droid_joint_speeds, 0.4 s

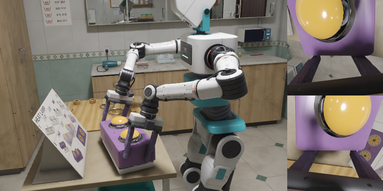R joints 89 5 -105 81 -109 71 -23, 535 33 80, 34 1 -94, 91 26 33, 85. L joints 79 75 -95 120 -121 72 -25, 446 379 79, 31 16 -94, -92 -21 -34, 84. Torso joints 387. Base. Camera 519 1317 625, -11 -95 -30, -99 13 -4

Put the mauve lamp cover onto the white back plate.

[0.00, -0.01, -0.02, 0.04, -0.03, 0.04, 0.14, 0.34, -0.02, 0.01, -0.01, -0.05, 0.00, -0.10, -0.11, 0.34, 0.000, 0.000, 0.000, 0.000]
